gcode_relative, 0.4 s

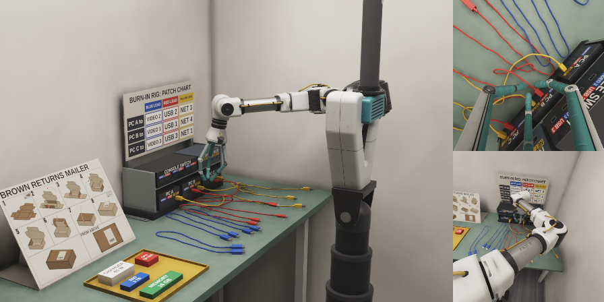R 675 -270 111, 14 14 -98, 97 20 17, 20, tips 0 -11 200, 19 11 199, -14 8 199. Base. Camera -510 1583 781, 50 -83 -25, -86 -51 0

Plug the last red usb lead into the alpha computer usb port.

G91 G1 X-19.9 Y7.5 Z10.0 A-0.6 B0.4 C10.4 S19.3
